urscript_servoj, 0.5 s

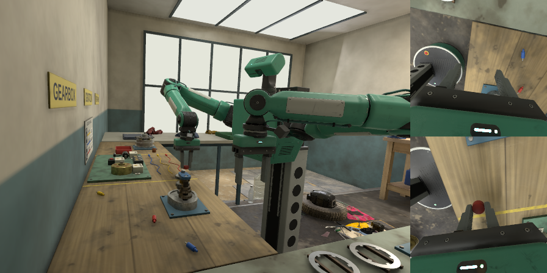R joints 114 24 -118 118 -77 65 5, 462 -58 95, 0 -1 -100, 99 -15 0, 25. L joints 119 75 -112 118 -81 92 -56, 474 398 171, 0 0 -100, 99 -15 0, 71. Torso joints 554. Base. Camera 900 876 360, -49 -86 -12, -87 49 5
servoj([1.9856, 0.4106, -2.0513, 2.0520, -1.3521, 1.1431, 0.0809]) # right
rq_move(197) # right
servoj([2.0691, 1.3026, -1.9503, 2.0586, -1.4090, 1.5980, -0.9849]) # left
rq_move(90) # left
set_torso([0.554])
set_base([0.000, 0.000, 0.0000])

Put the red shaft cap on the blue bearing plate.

servoj([1.9928, 0.1981, -1.9338, 1.7494, -1.1943, 1.2517, -0.0060]) # right
rq_move(254) # right
servoj([2.0694, 1.3023, -1.9500, 2.0595, -1.4086, 1.5981, -0.9837]) # left
set_base([0.000, 0.000, -0.0001])
